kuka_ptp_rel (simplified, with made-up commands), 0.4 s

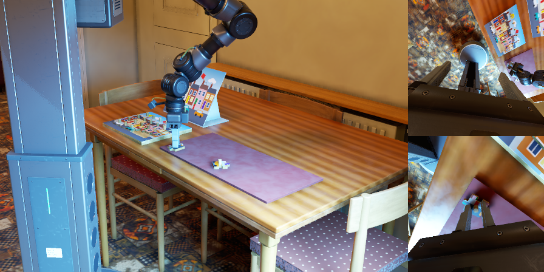R joints 48 50 -123 113 -30 -47 -134, 211 -324 805, 0 0 -100, 100 -2 0, 22. L joints 122 2 -94 132 -66 21 -137, 316 28 1257, 0 0 -100, 0 -100 0, 110. Torso joints 931. Base. Camera -1392 -494 1420, 94 4 -34, 5 -100 1

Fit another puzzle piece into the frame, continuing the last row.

R: PTP_REL {A1 0.08, A2 0.03, A3 0.02, A4 0.12, A5 -0.20, A6 -0.02, A7 0.15}
R: GRIP(0.0)
